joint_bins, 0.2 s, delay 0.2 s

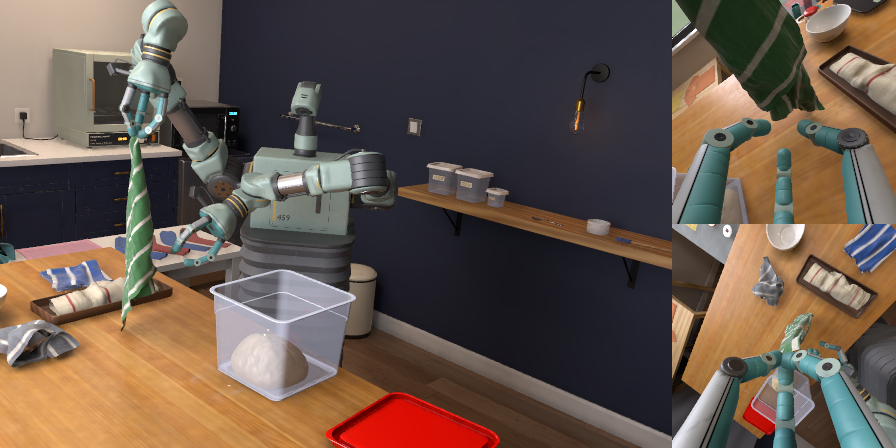R joints 154 31 -130 67 -109 135 11, 485 -345 1364, 18 -18 -97, -73 63 -26, 0, tips 0 -9 146, 4 1 143, -6 6 145. L joints 109 -4 -101 111 -154 66 -19, 441 -252 1088, 52 -64 -57, -77 -64 1, 35, tips 0 26 147, 22 -13 147, -22 -13 147. Torso joints 366. Base. Camera 1942 76 1579, -97 1 -25, -1 100 9

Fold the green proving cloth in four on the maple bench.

128 129 128 129 127 129 105 0 128 128 128 128 128 128 128 128 128 127 129 128 128 129 123 125 63 128 128 128 128 128 128 128 128 128 128 128 128 128
